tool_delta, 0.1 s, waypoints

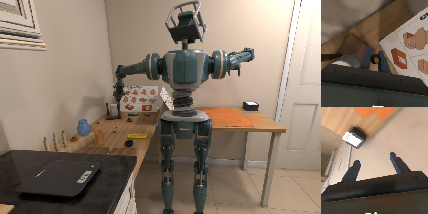R 720 164 1628, 31 88 37, -77 0 64, 80. L -457 399 1663, -29 87 39, 80 1 59, 19. Base. Camera 536, -1 28 96, 100 3 0

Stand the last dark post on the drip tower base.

R500500500 L497499505500500500481 B500500500
